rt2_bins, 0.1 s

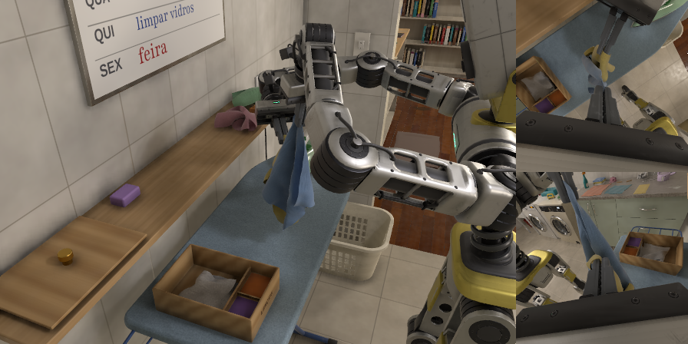R 511 -15 1179, -44 80 -41, 88 48 0, 2. L 451 45 1261, 19 -25 -95, -77 -64 2, 2. Base. Camera 236 941 1653, 30 -81 -50, -94 -33 -2

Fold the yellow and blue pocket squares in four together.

0 127 121 129 129 128 126 254 128 129 128 128 127 126 247 128 128 128
